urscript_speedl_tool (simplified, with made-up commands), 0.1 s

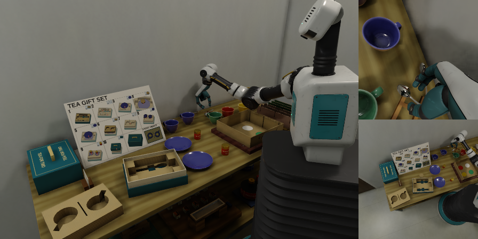R 151 598 1442, 37 92 -15, -85 40 34, 31, tips 15 23 125, 23 68 126, 6 69 126, -9 40 66, -22 39 59. Base. Camera 673, -1 43 90, 100 3 0

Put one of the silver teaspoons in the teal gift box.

speedl(in_tool([0.018, 0.006, -0.004, 0.10, -0.02, -0.02]), a=5)
rq_move(209)
set_thumb([0.000, 0.000, 0.000])
set_index([0.000, -0.012, 0.001])
set_middle([0.000, 0.000, 0.000])
set_ring([0.000, 0.000, 0.000])
set_little([0.000, 0.000, 0.000])
set_base([0.000, 0.000, 0.00])
